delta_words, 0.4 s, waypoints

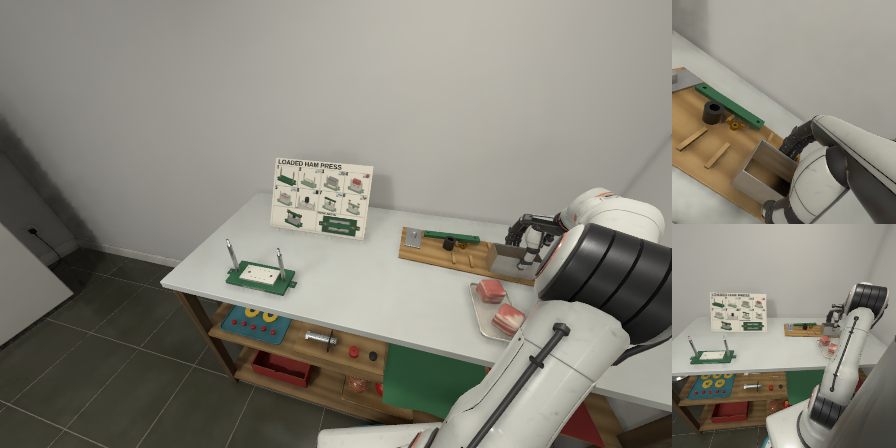R 607 540 575, 0 100 0, 30 0 95, 82, tips 22 14 177, 33 117 178, 9 117 178, -14 57 94, -30 56 84. Base. Camera 625, 0 59 81, 100 0 0

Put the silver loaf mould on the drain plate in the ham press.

R down 2 ccw 1 close 14t500507500i500492500m500492500r500500500l500500500 B500500500
